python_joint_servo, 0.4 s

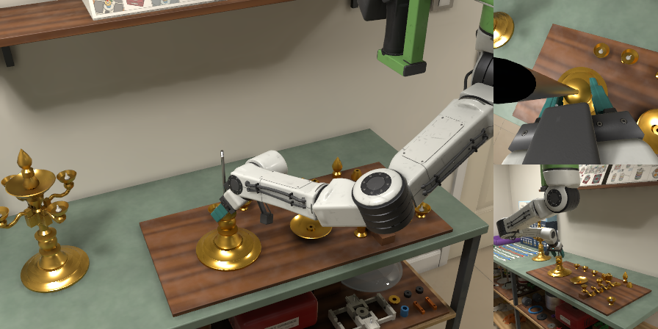R joints -112 69 100 84 -64 -41 -8, 655 506 145, 53 31 -79, 50 -87 0, 53. Torso joints 596. Base. Camera -475 847 1035, 79 -28 -54, -36 -93 -4
arm.servo_j([-1.960, 1.196, 1.743, 1.462, -1.119, -0.709, -0.142])
arm.gripper.move(0.053)
torso.move(0.596)
base.move(0.000, 0.000, 0.000)

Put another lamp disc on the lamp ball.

arm.servo_j([-1.960, 1.196, 1.743, 1.461, -1.119, -0.710, -0.142])
arm.gripper.move(0.068)
